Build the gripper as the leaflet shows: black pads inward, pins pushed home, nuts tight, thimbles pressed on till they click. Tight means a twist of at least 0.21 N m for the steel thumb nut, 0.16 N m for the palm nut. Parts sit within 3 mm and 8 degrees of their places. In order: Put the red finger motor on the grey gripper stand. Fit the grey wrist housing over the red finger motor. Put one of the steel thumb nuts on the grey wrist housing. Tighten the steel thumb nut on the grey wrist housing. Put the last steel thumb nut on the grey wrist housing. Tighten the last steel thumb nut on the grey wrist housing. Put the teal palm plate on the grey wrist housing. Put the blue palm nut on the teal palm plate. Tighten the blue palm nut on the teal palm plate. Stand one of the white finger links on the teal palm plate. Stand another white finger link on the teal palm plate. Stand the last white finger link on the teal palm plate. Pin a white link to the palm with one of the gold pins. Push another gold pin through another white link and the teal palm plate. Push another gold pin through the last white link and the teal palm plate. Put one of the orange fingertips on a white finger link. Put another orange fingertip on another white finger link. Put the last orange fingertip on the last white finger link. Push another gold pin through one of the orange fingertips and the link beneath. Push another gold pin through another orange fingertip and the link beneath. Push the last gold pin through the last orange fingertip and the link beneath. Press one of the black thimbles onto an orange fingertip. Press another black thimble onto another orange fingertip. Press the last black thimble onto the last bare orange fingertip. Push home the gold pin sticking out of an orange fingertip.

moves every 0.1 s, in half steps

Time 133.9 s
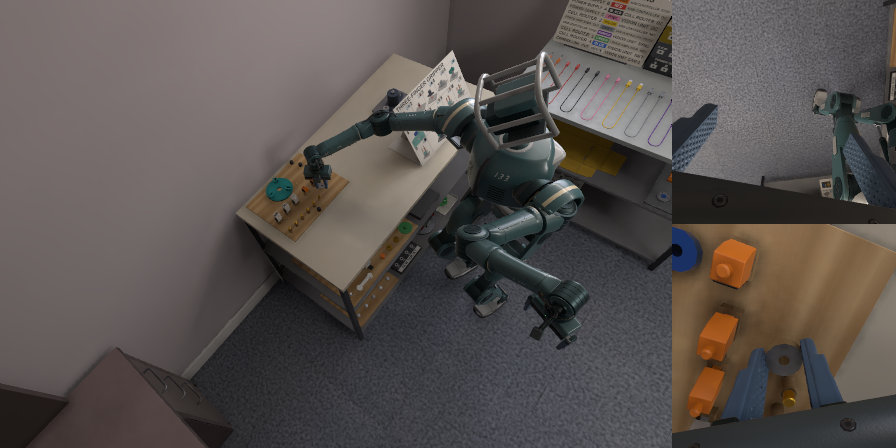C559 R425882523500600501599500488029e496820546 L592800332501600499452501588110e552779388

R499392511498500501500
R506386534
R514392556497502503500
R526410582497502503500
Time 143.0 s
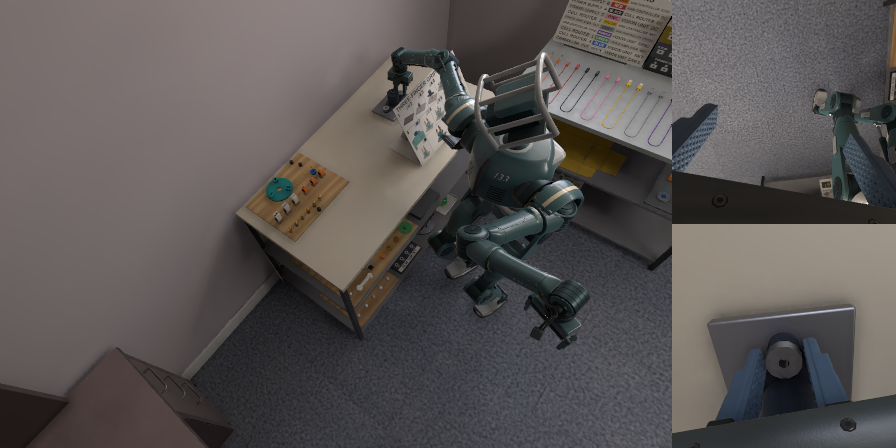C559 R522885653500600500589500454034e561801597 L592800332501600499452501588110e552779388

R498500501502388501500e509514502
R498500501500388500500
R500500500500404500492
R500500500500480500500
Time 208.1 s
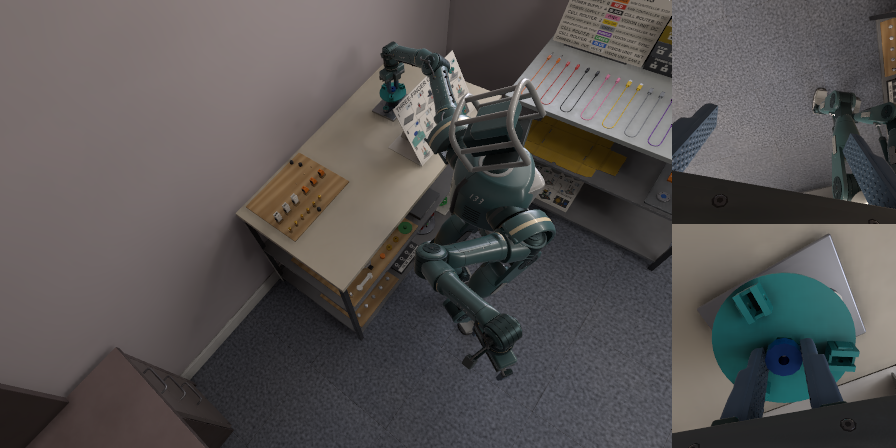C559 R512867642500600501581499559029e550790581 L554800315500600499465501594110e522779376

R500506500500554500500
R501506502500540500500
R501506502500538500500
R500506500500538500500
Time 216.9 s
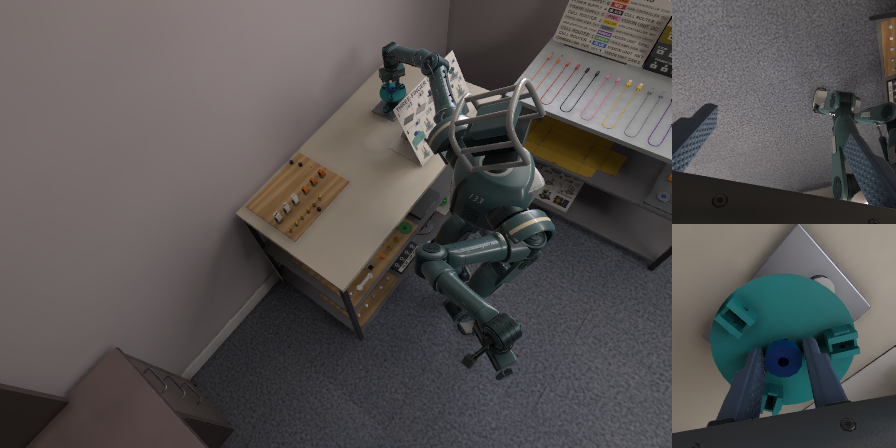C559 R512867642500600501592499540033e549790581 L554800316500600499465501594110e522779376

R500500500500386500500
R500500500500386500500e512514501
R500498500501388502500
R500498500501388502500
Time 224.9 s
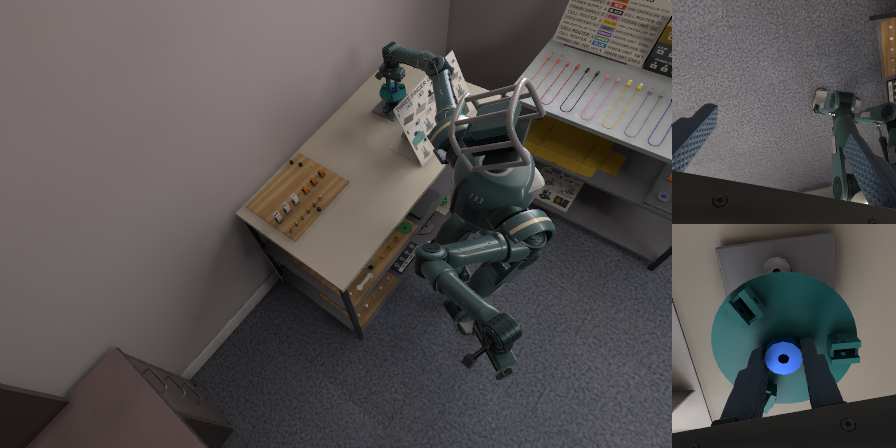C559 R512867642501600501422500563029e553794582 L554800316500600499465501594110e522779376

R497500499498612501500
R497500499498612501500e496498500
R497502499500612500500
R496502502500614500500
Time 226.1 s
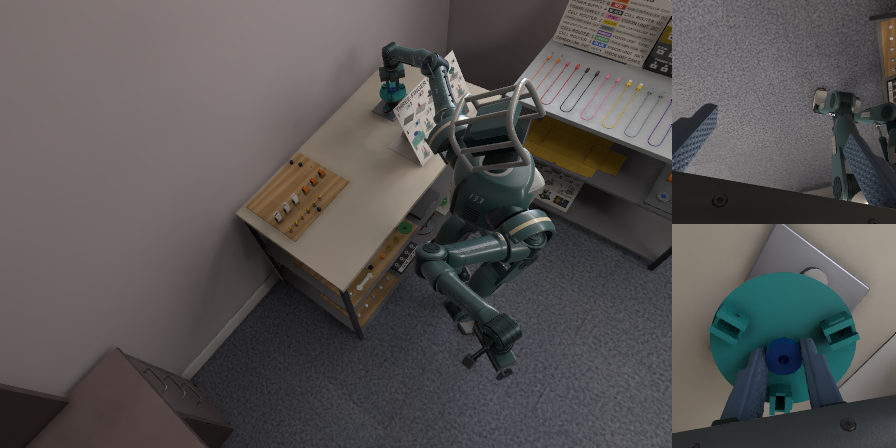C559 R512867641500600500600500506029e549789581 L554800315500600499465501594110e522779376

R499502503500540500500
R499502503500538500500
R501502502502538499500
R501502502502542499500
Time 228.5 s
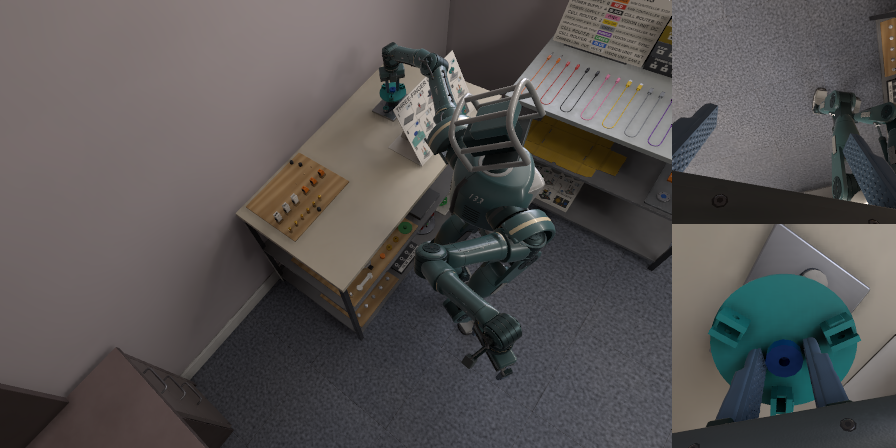C559 R512868642501600501599499510034e549790581 L554800316500600499465501594110e522779376

R500500500501388502500
R500500500501386502500
R501500502500386500500
R500500500500388500500
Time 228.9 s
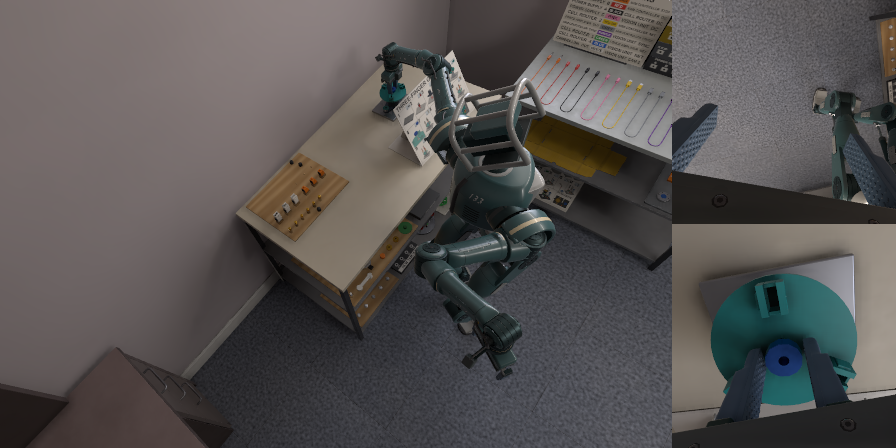C559 R512867642500600501551499586034e551792581 L554800315500600499465501594110e522779376

R500500500500388500500
R500500500500386500500
R498500501500388500500
R498500501500388500500e510512498
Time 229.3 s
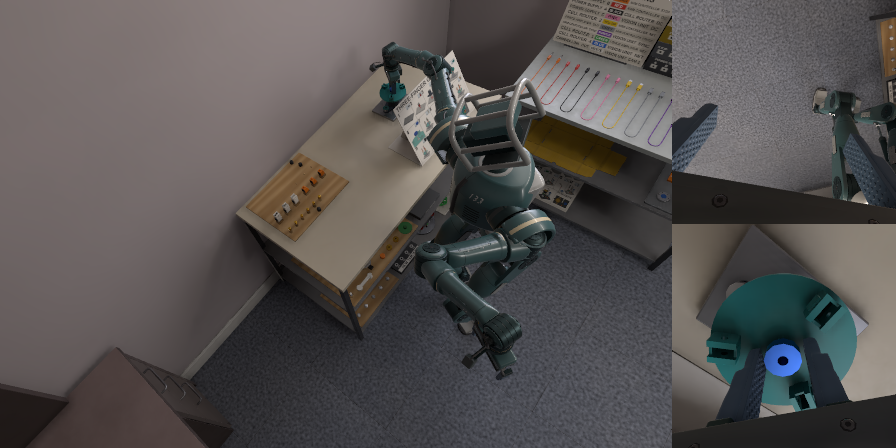C559 R512868642501600501471500596034e551793581 L554800316500600499465501594110e522779376

R500500500501386502500
R502500499500386500500
R500498500500388500500
R498498501500388500500
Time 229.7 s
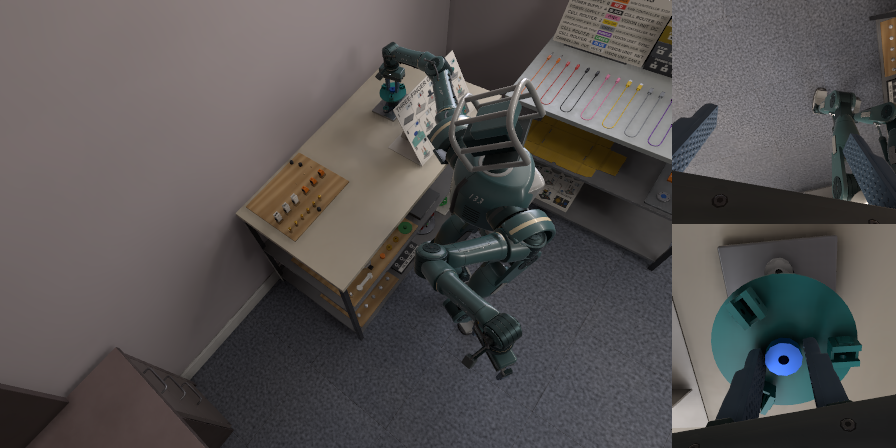C559 R512868642501600501410500543034e553795582 L554800316500600499465501594110e522779376

R500500500500386500500
R500500500500394500500
R500500500500434500500
R500500500500476500500
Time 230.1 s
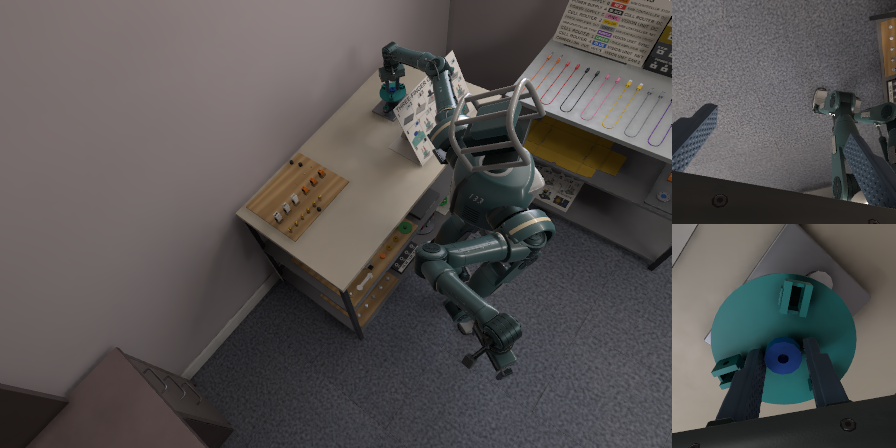C559 R512867642500600501403501475034e553796582 L554800316500600499465501594110e522779376

R500500500500496500500
hold
R500500500500508500492e504508500
R500502500500546500500
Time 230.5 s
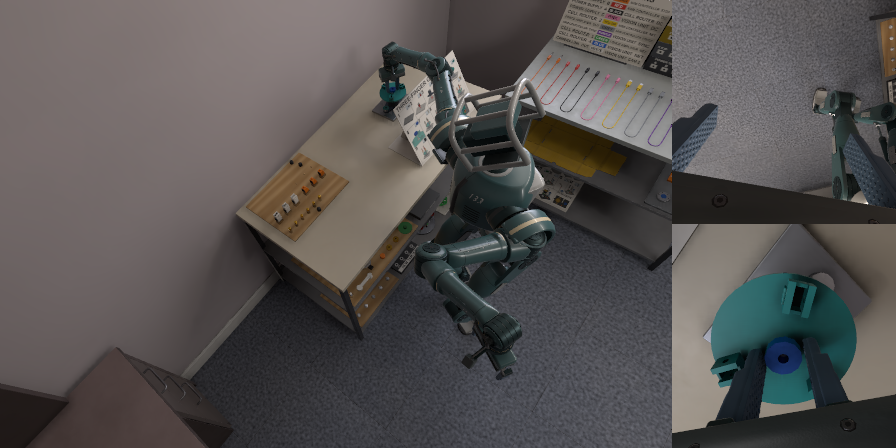C559 R512867642501600501404501473034e554796582 L554800316500600499465501594110e522779376

R500502500500588500500
R500502500500608500500
R500502500500614500495
R500502500500614500500
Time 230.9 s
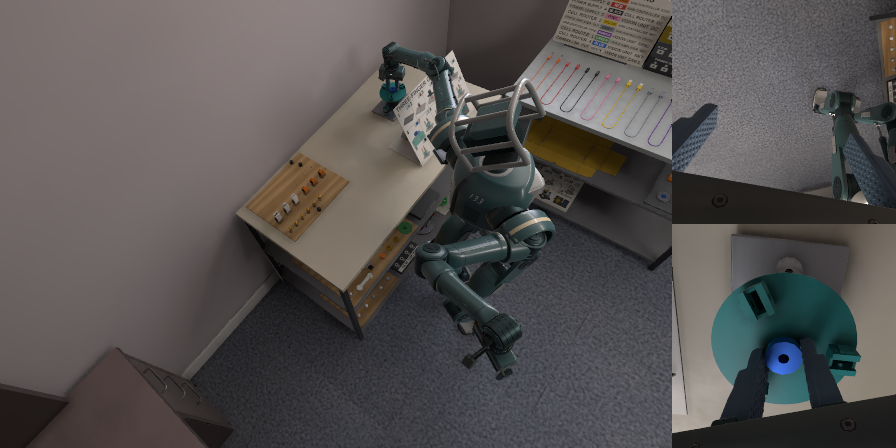C559 R512867642500600501406500535029e553795582 L554800315500600499465501594110e522779376

R497502499500612500500
R497502499500612500500e495498503
R498502501498614501500
R498502501498614501500
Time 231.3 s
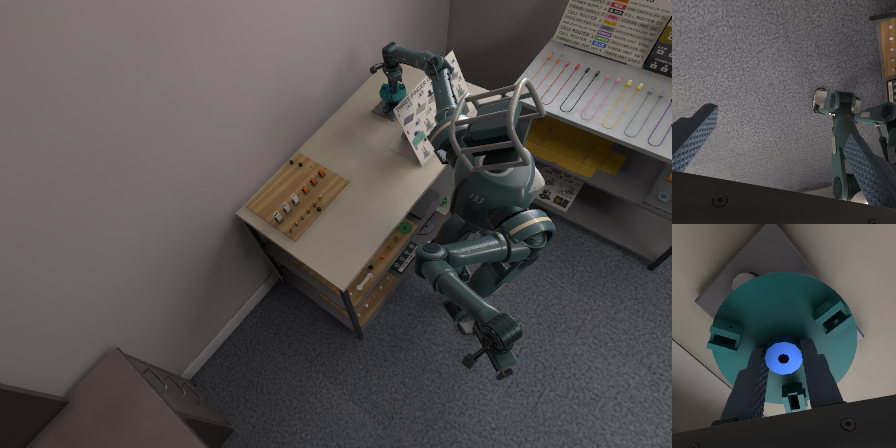C559 R512867642501600501473500596029e552793581 L554800315500600499465501594110e522779376

R498502501500614500500
R498502501500612500500
R496504502500612500500
R496504502500614500500e497500499
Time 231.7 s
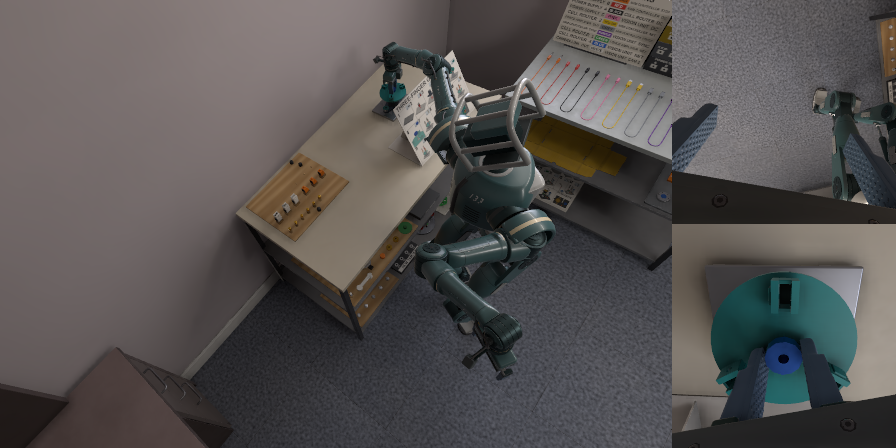C559 R512867642500600500553500585029e550791581 L554800315500600499465501594110e522779376

R499504503500614500500
R499504503500612500500
R499504503502614499500
R499504503501614497500
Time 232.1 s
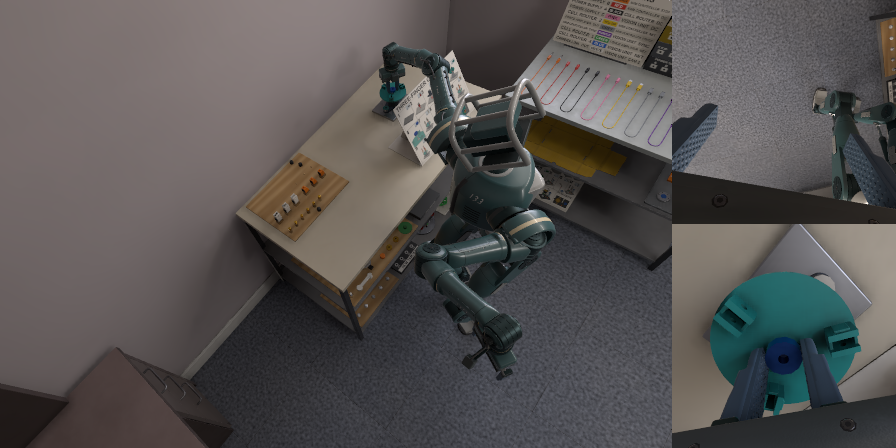C559 R512867641500600500596500528029e550790581 L554800315500600499465501594110e522779376

R499504503499614498500
R499504503500612500500
R501504502500608500500
R501504502500582500500e496500502
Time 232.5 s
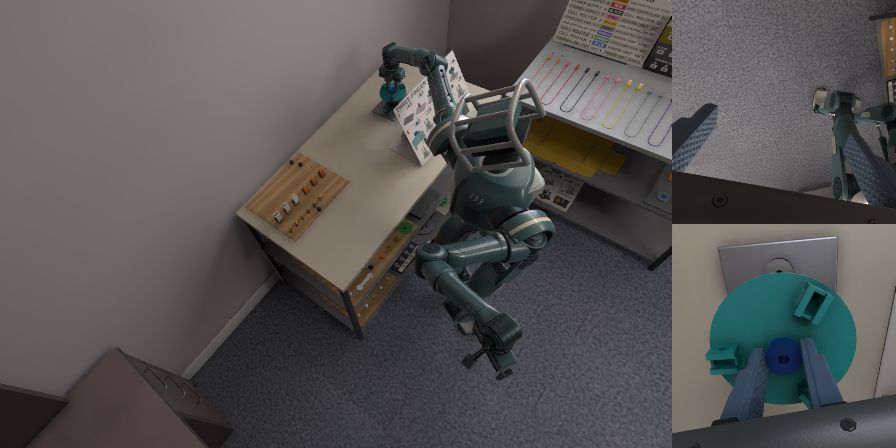C559 R512867642500600501586500448029e547788580 L554800315500600499465501594110e522779376

R501504502499554498500
R501504502499540498500
R503504501499538498500
R503504501500538500500
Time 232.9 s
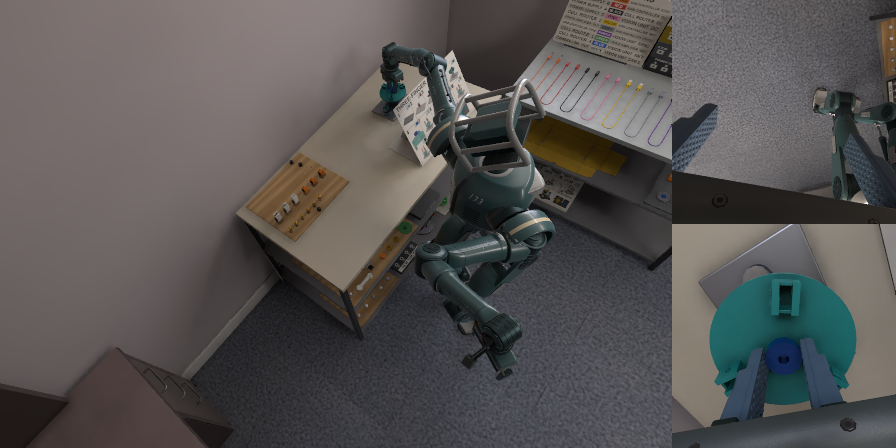C559 R512867642500600500555500416029e547788580 L554800315500600499465501594110e522779376

R503504501502542499500
R503506501499568498500
R503506501499580498514
R503504501499518498504
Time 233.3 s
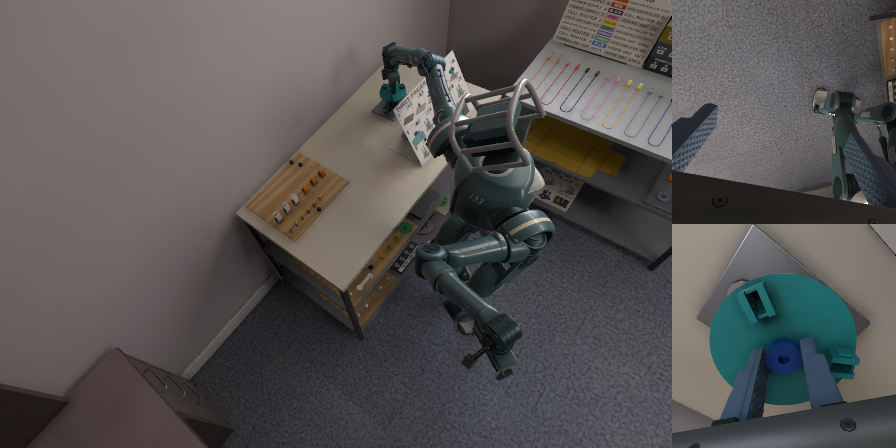C559 R512867642500600501513501401033e545787580 L554800315500600499465501594110e522779376

R500502500500436500500
R500498500500394500500e513512505
R500498500500388500500
R501500502501388502500
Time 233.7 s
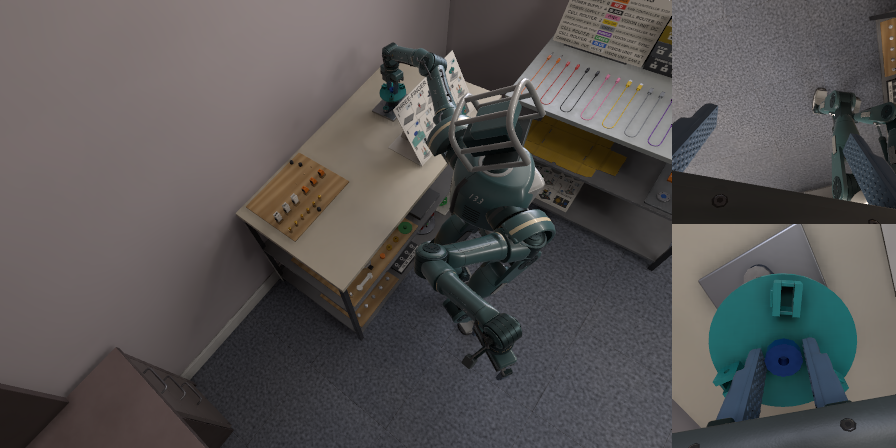C559 R512868642500600500567500426033e547788580 L554800315500600499465501594110e522779376

R501500502501386502500
R500500500500386500500
R500500500502388499500
R500500500503388501500
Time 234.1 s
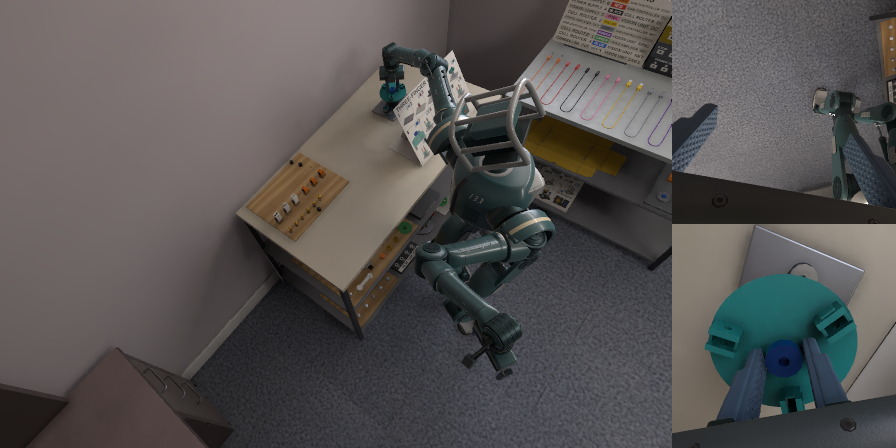C559 R512868642501600500599499490033e548790581 L554800316500600499465501594110e522779376

R500498500501386502500e513512505
R500498500500386500500
R498500501500388500500
R500500500500388500500
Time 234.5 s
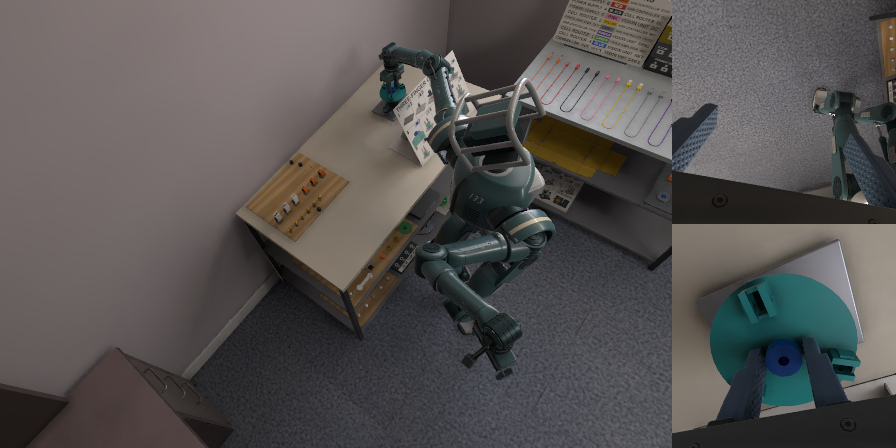C559 R512868642500600501567499574033e551791581 L554800316500600499465501594110e522779376

R500500500500386500500
R500500500500386500500
R500500500500388500500
R500500500500388500500e511512499
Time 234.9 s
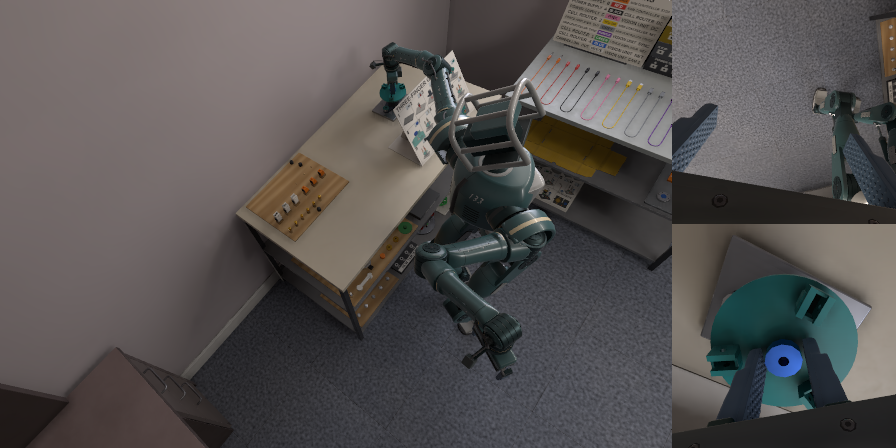C559 R512868642501600501491499600033e551793581 L554800316500600499465501594110e522779376

R500500500501386502500
R500500500501388502500
R501500502500388500500
R498500501500386500500
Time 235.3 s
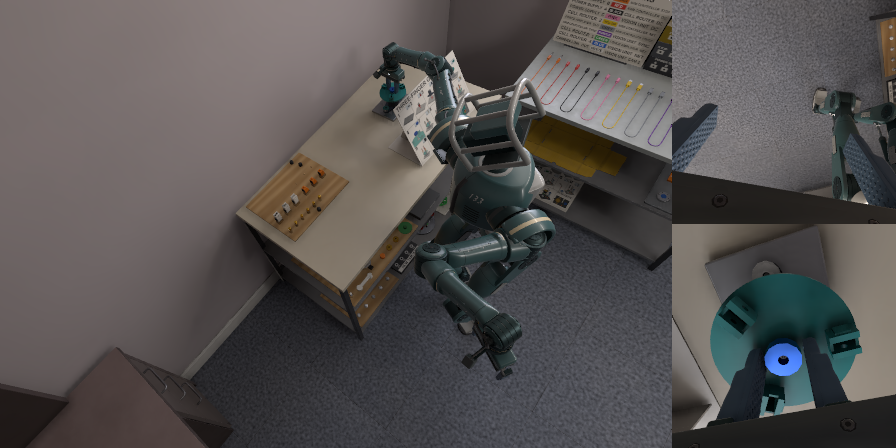C559 R512868642500600501420500561033e553795582 L554800316500600499465501594110e522779376

R498500501500386500500
R500498500500386500500
R500498500502394499500e507510501
R500500500502434499500
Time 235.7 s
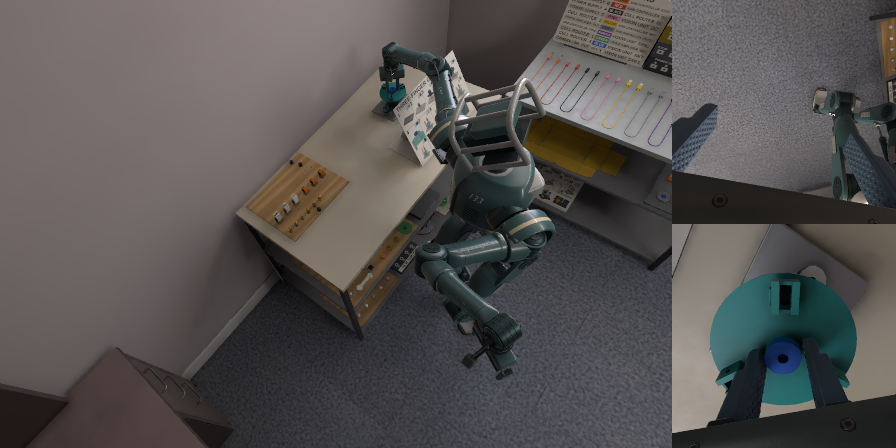C559 R512868642500600501400500492033e554796582 L554800316500600499465501594110e522779376

R500500500500476500500
hold
hold
R500502500500546500493
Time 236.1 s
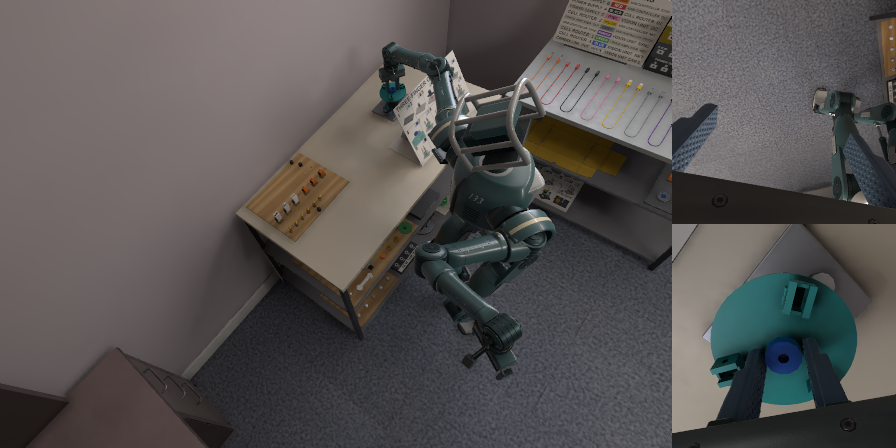C559 R512868642500600501404501473033e554797582 L554800316500600499465501594110e522779376

R500502500500592500500
R500502500500612500500
R499502498498612501500
R499502498498614501500
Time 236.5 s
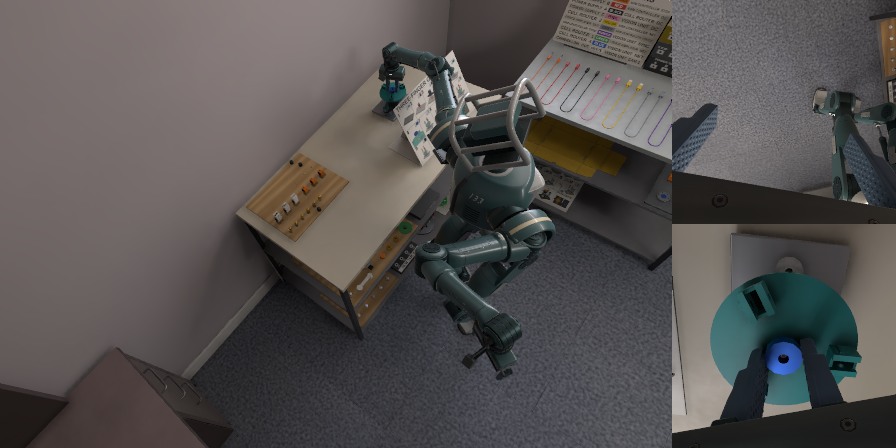C559 R512868642501600501406500535029e553795582 L554800315500600499465501594110e522779376

R497502499500614500495e498500501
R497502499500612500500
R497502499500614500500
R497502499500614500500
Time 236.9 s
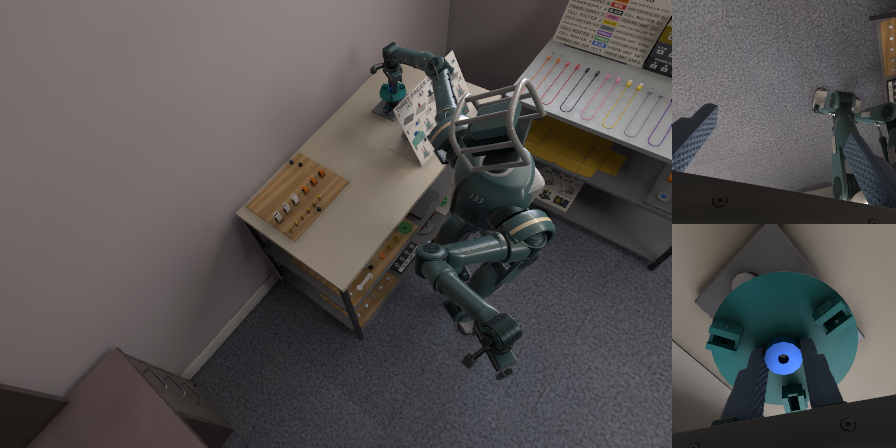C559 R512868642501600501473499596029e552794581 L554800315500600499465501594110e522779376

R496502502500612500500
R496502502500612500500
R496502502501614502500
R496504502501614502500e498498501
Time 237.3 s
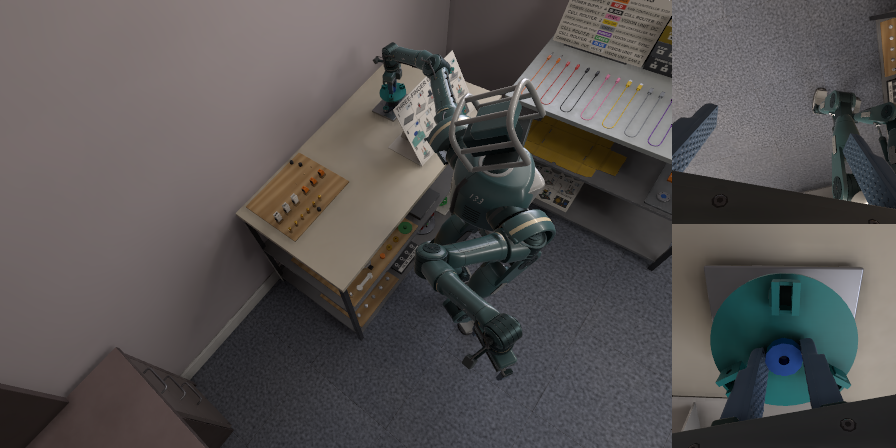C559 R512868642501600501553499585029e550792581 L554800315500600499465501594110e522779376

R500502500500608500500
R500502500498584501500
R500500500500488500500
hold
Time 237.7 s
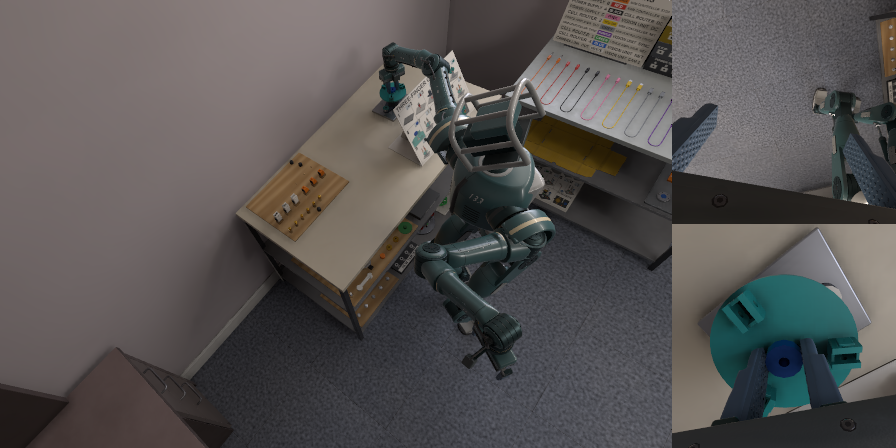C559 R512868642500600501584499555028e550791581 L554800315500600499465501594110e522779376

hold
hold
hold
R500500500500498500490
R500500500500498500490
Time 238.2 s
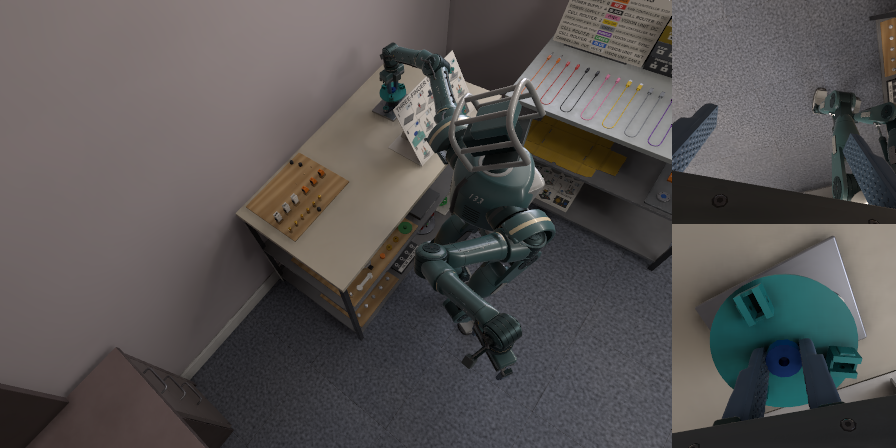C559 R512868642500600501579499562027e550791581 L554800316500600499465501594110e522779376

R500500500500500500490
R500500500500504500500
R500500500500510500500
R500500500500514500500
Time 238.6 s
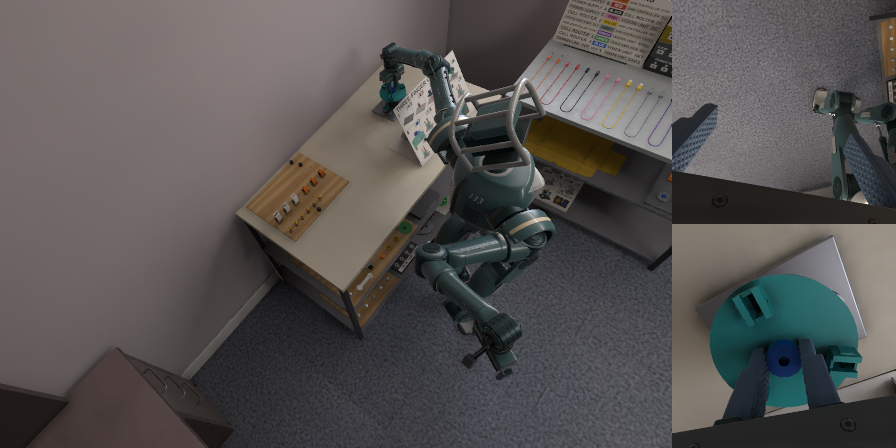C559 R512868642500600501580499560027e550791581 L554800316500600499465501594110e522779376

R500500500500516500500
R500500500500514500500
hold
R500500500500506500500
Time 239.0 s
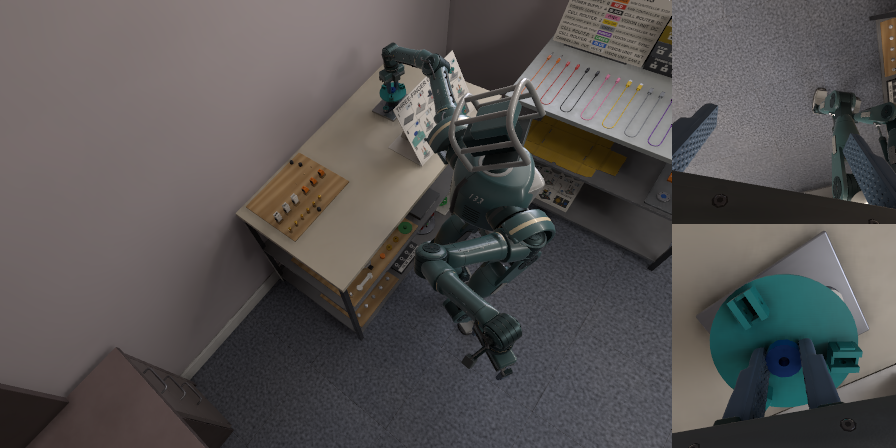C559 R512868642500600501584499554027e550791581 L554800316500600499465501594110e522779376

R500500500500508500500
R500500500500508500500
R500500500500506500500
R500500500500506500500
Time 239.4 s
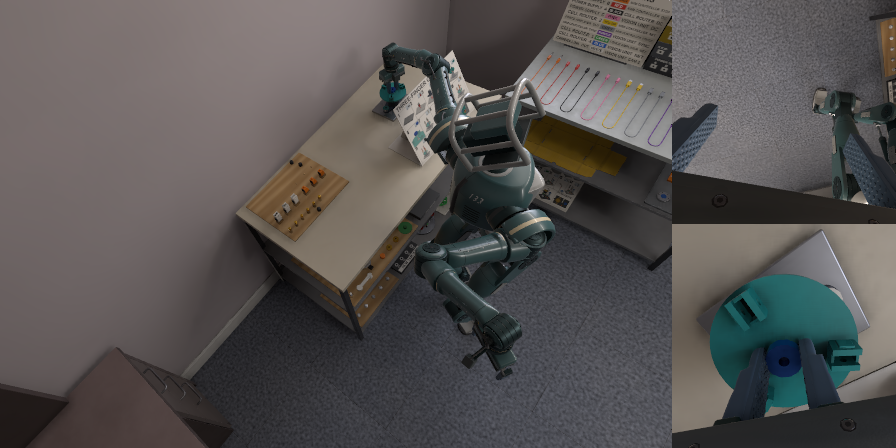C559 R512868642500600501586499550027e550791581 L554800316500600499465501594110e522779376

R500500500500506500500
R500500500500508500500
hold
R500500500500506500500
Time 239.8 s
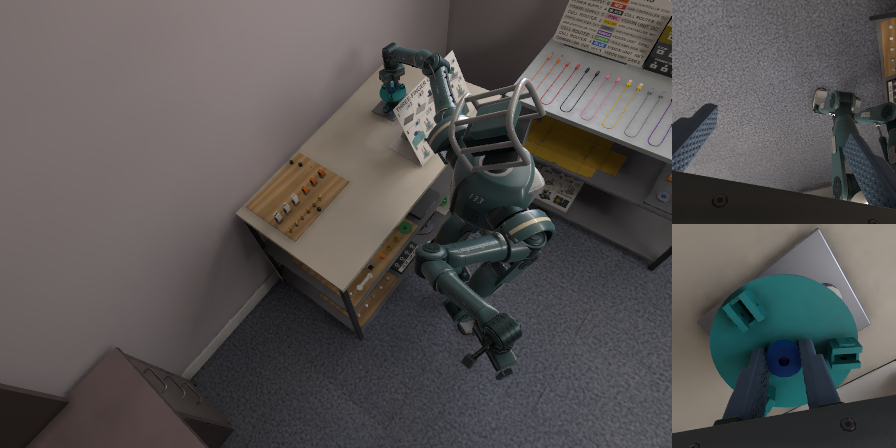C559 R512868642500600501588499547027e550791581 L554800316500600499465501594110e522779376

R500500500500508500500
R500500500500510500500
R500500500500514500500
R500500500500516500500
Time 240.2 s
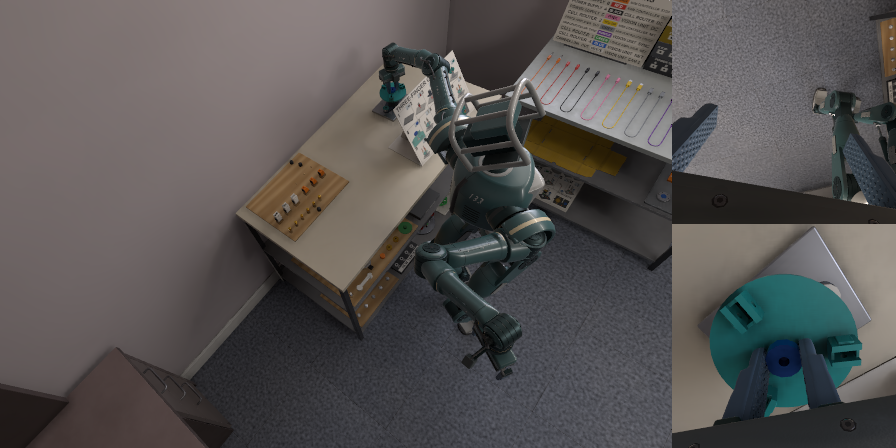C559 R512868642500600501591499543027e550790581 L554800316500600499465501594110e522779376

R500500500500498500500
R500500500500492500500
hold
hold
hold
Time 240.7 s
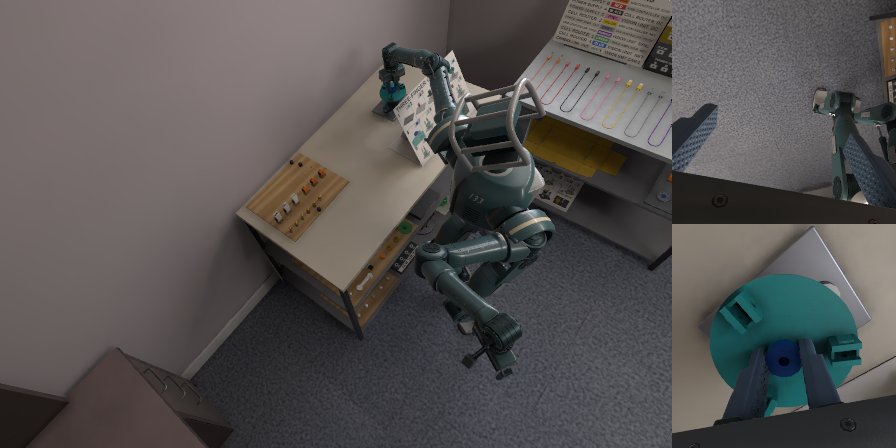C559 R512868642500600501590499543027e550790581 L554800316500600499465501594110e522779376

R500500500500498500514
R500500500500498500510
hold
hold
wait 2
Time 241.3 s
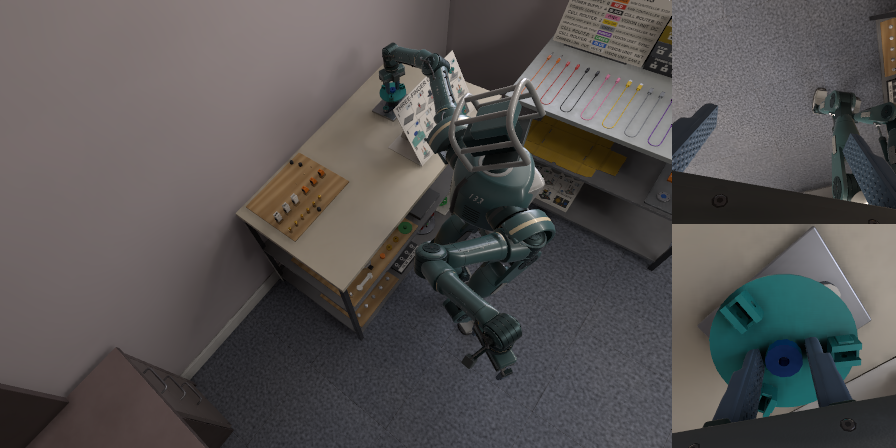C559 R512868642500600501590499544037e550790581 L554800316500600499465501594110e522779376

R500482500
R500462500500498500500
R502440499
R502426499
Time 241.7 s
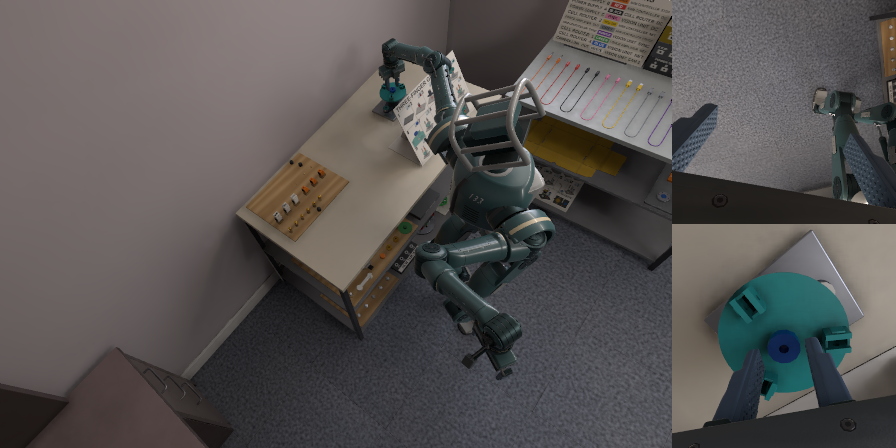C559 R512861642501600501590499545037e552787581 L554800316500600499465501594110e522779376

R500428500
R500444500
R500470500
R501490502
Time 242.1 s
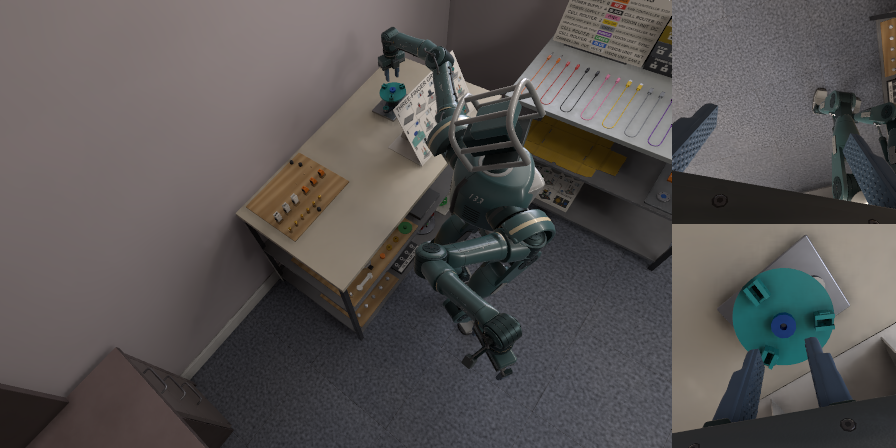C559 R512849642501600501590499545037e553782580 L554800315500600499465501594110e522779376

hold
R500500500500500500497
R499500498
hold
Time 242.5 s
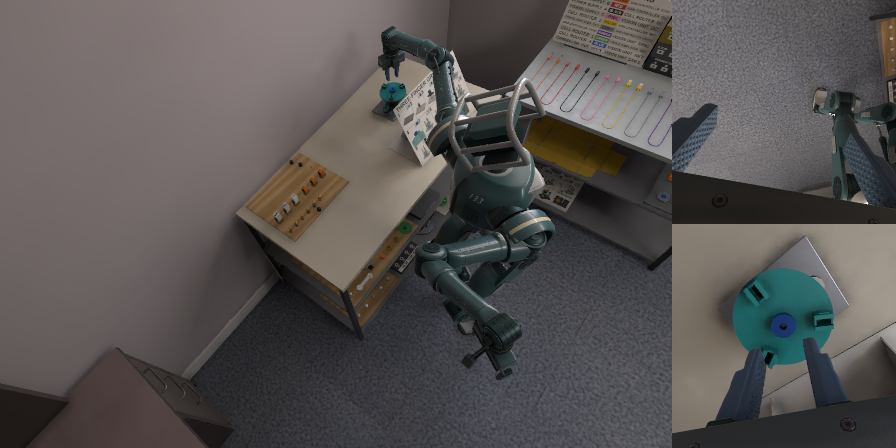C559 R512848642500600501590499544034e553782580 L554800316500600499465501594110e522779376

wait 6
R501502502
hold
hold
hold
R497500499
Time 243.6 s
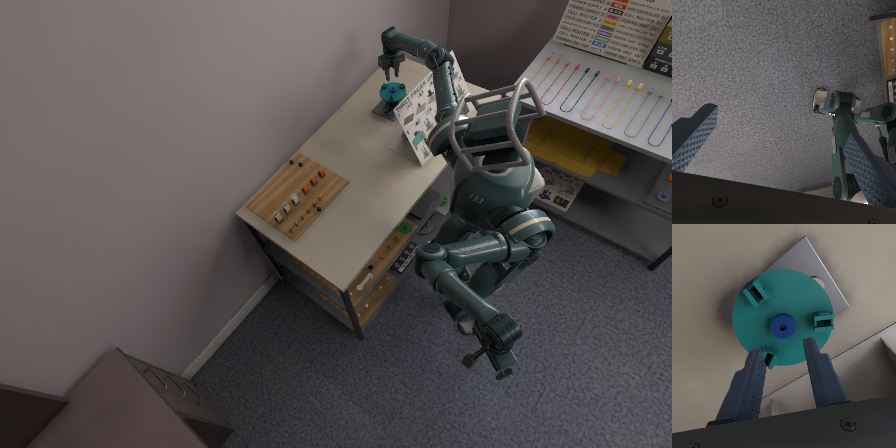C559 R512849642500600501590499544034e553782580 L554800316500600499465501594110e522779376

R485502492496500502500
R462506480494500505500e493518503
R435508469493500508500e489532505
R408506454491500513500e476536509
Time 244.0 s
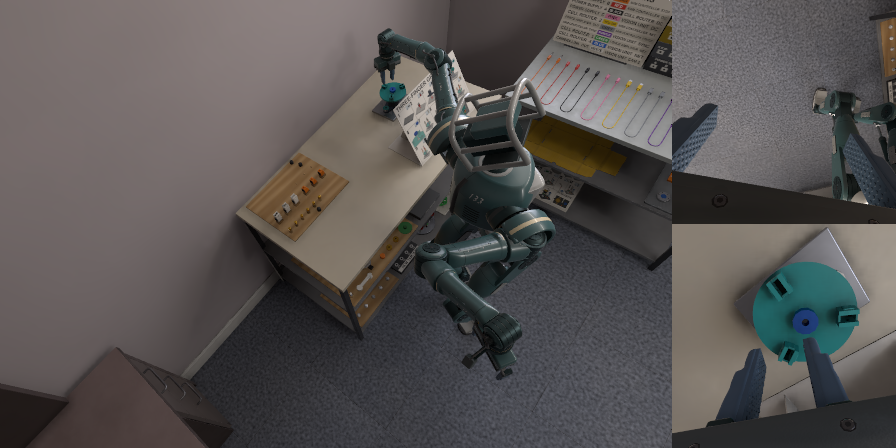C559 R507850639498600498590503544034e551786580 L554800315500600499465501594110e522779376

R386498440487502515500e466538503
R369484431486502517500e455538499
R357464421486502522500e448538498
R354440413485504525500e442534494
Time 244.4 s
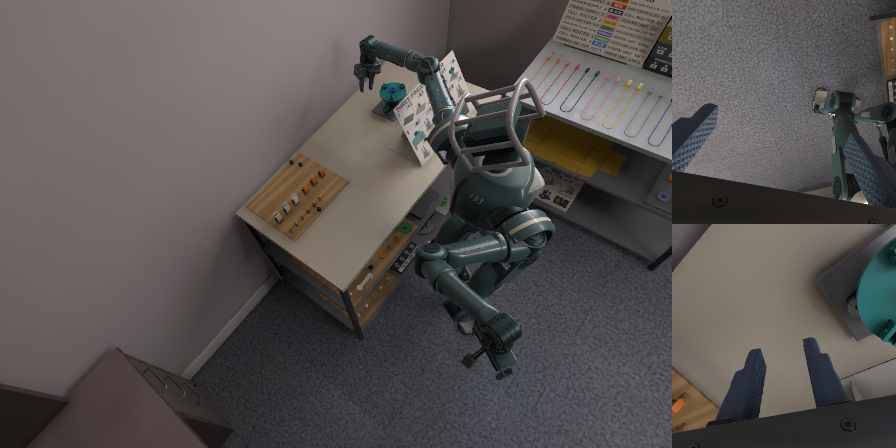C559 R477847624484598488589520542034e542794580 L554800316501600499465501594110e522779376

R359416409485506525500e438530489
R368394409486508526500e433520485
R383378413484510527500
R405366418484512527500
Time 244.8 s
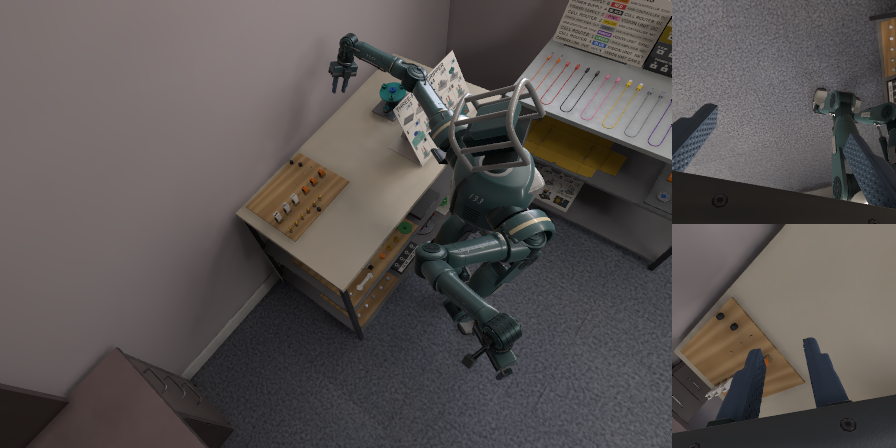C559 R449826605465591479585541534034e528798577 L554800316500600499465501594110e522779376

R427362428483512525500
R447366438484512523500
R463378449485512520500e460478476
R477396460488510517500e474476481
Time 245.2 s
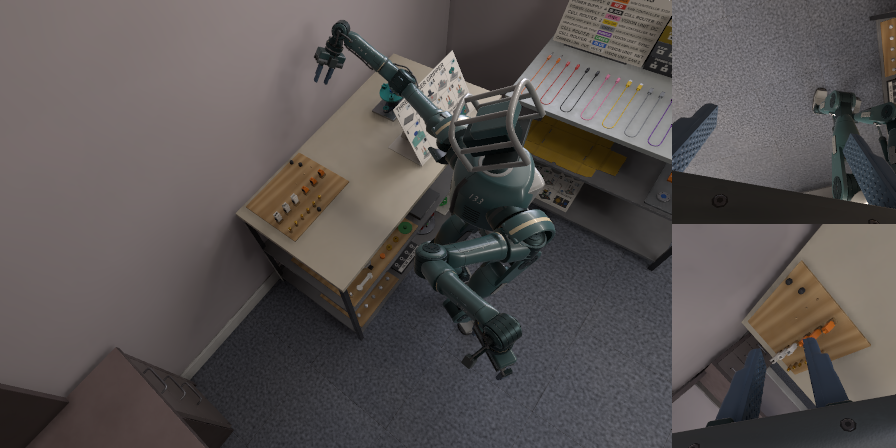C559 R437801592450582474580556522034e517795572 L554800316501600499465501594110e522779376

R489418472489508514500
R496446482493506508500
R498472490495502504500
hold
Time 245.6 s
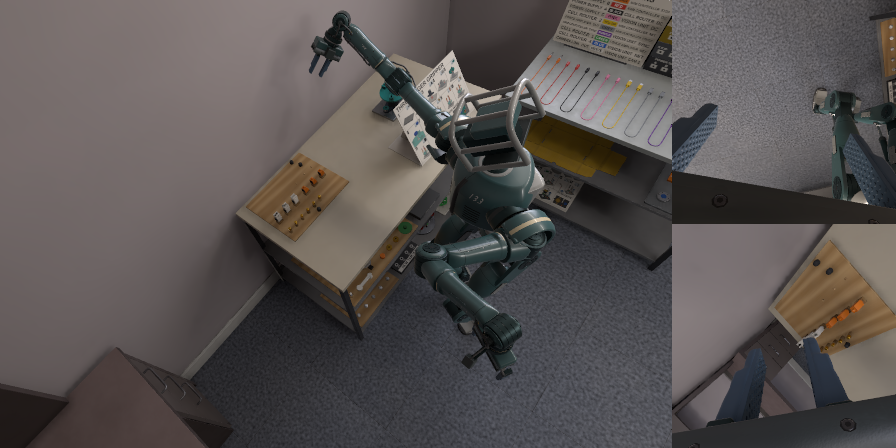C559 R435785587441576471576564514034e514792569 L554800315500600499465501594110e522779376

hold
hold
R496504495502500499500
R478512481505498496500
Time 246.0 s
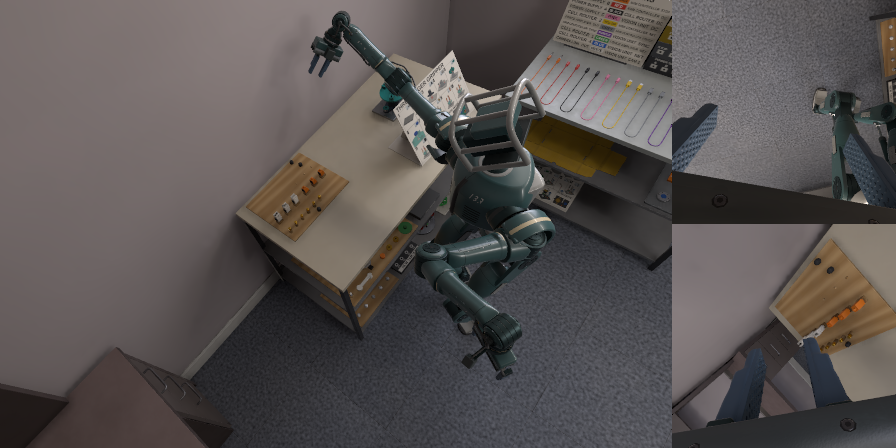C559 R434786586442576471576563514034e514792569 L554800316500600499465501594110e522779376

R455526459509494491500
R429546433516490486500
R412568411523486483500
R403588391528482480500e436500444
